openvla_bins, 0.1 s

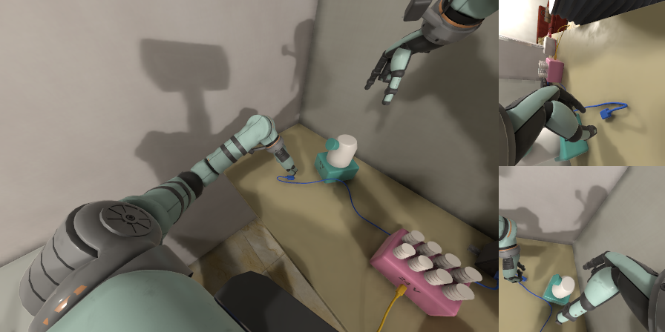R 274 -160 357, -9 74 67, 15 -65 74, 58, tips 13 -9 104, 13 87 104, 6 37 62. L 152 10 621, 43 32 84, -51 -68 52, 17, tips 13 -19 104, 13 -60 105, 5 -37 62. Base. Head 35 42. Camera 1349, -8 -66 -75

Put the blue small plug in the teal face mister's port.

128 128 128 128 128 128 185 128 128 128 128 128 128 128 128 128 128 128 128 128 141 135 54 128 128 128 128 128 128 128 128 128 128 128 128 128 128
